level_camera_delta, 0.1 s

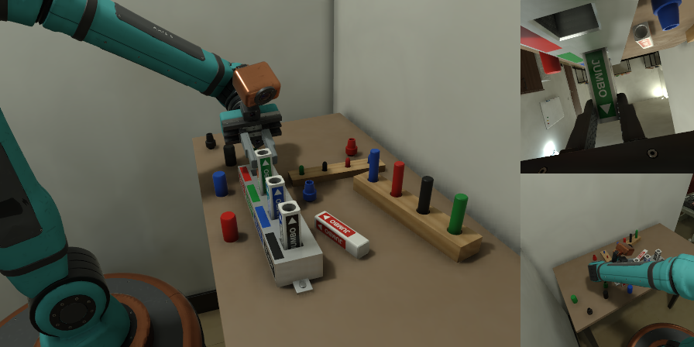R -22 293 572, 21 30 -93, 98 -1 22, 25. Camera 402, -4 49 87, 100 9 0

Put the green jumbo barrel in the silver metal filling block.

R501512499500500501475
